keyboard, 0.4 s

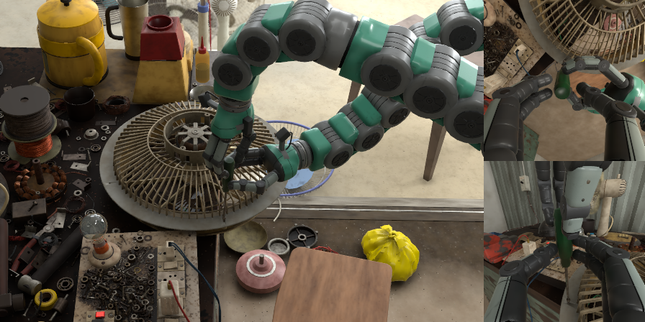R 4 976 1016, -87 -3 -49, -49 -3 87, 18, tips 0 -17 145, 12 18 147, -12 18 146. L 2 932 1013, -4 100 0, 68 3 73, 33, tips 0 26 146, 12 -25 146, -12 -25 146. Camera 1163, 2 67 74, 100 -3 0

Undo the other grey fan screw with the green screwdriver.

R> x15 L> s2 k2 e48 j1 x1
